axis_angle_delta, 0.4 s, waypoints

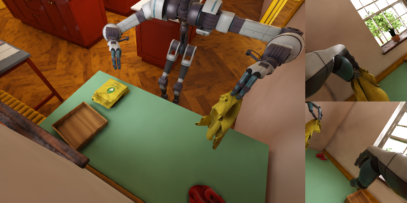R 699 -175 339, 53 41 -74, 59 45 67, 54, tips 21 21 153, 30 95 155, 6 95 155. L 712 490 493, 64 -19 -75, -72 21 -67, 1, tips 22 -43 154, 30 -65 155, 5 -64 156. Base. Camera 1232 350 974, -51 -26 -82, -48 88 2

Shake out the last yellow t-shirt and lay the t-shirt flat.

right position: -1.2 3.2 1.9; rotation: 0.49 -0.62 0.61 7.2; gripper: 5.4; thumb: 0.0 0.0 0.0; index: 0.0 0.0 0.0; middle: 0.0 0.0 0.0
left position: 0.4 -5.8 4.3; rotation: -0.26 -0.82 -0.52 6.2; gripper: 0.0; thumb: 0.2 -2.2 -0.8; index: -0.1 1.5 -0.6; middle: 0.2 0.8 -0.5
base: 0.0 0.0 0.0
